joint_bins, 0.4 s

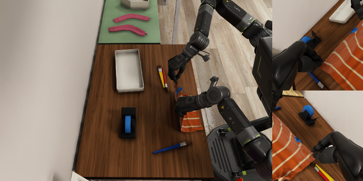R joints 131 35 -115 115 72 -52 72, 520 -62 138, 7 8 -99, 94 32 9, 0, tips 16 42 125, 26 49 125, 6 48 126, -10 43 56, -22 42 51. L joints 97 53 -73 118 66 -73 49, 518 151 137, 7 -8 -99, -95 31 -9, 0, tips 14 -45 124, 23 -51 126, 3 -46 124, -10 -43 56, -22 -42 51. Torso joints 183. Base. Camera 746 867 1078, -2 -68 -74, -100 5 -1

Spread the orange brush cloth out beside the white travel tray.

113 119 122 100 136 142 108 0 128 128 128 128 128 128 128 128 128 128 128 128 128 128 128 118 118 123 100 127 141 110 0 128 128 128 128 128 128 128 128 128 128 128 128 128 128 128 127 128 128 128
